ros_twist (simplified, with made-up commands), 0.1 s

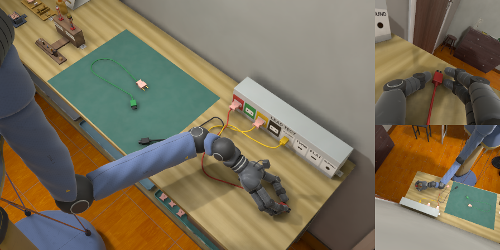R -1 -973 24, -50 -72 -48, -87 41 28, 28, tips 0 -25 176, 15 25 178, -15 25 178. Base. Camera -529 -654 1261, 56 -1 -83, -2 -100 0

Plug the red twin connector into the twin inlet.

twist: {linear: {x: -0.006, y: -0.002, z: -0.001}, angular: {x: 0.00, y: 0.00, z: 0.00}}
gripper: {position: 0.030}
thumb: {thumb_x: 0.000, thumb_y: 0.000, thumb_z: 0.000}
index: {index_x: 0.000, index_y: 0.000, index_z: 0.000}
middle: {middle_x: 0.000, middle_y: 0.000, middle_z: 0.000}
cmd_vel: {linear: {x: 0.000, y: 0.000}, angular: {z: 0.00}}
